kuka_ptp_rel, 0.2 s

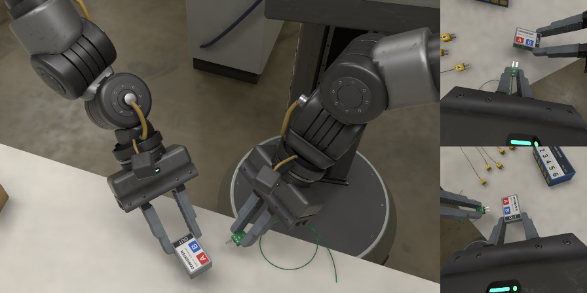R joints -60 135 18 127 7 -21 99, 511 -242 53, 52 48 -71, 68 -73 0, 34. L joints 107 -12 -118 102 -41 -21 -25, 488 -153 54, 39 -42 -82, -72 -69 0, 15. Torso joints 692. Camera 812 -133 695, -59 -10 -80, -18 98 0

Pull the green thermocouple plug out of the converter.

R: PTP_REL {A1 -4.00, A2 -0.18, A3 0.56, A4 -1.48, A5 2.19, A6 -0.79, A7 -2.56}
R: GRIP(21.1)
L: PTP_REL {A1 -3.35, A2 -0.07, A3 -0.63, A4 -1.22, A5 0.16, A6 -2.13, A7 -1.99}
L: GRIP(0.0)
SET_torso({t1 1.5})
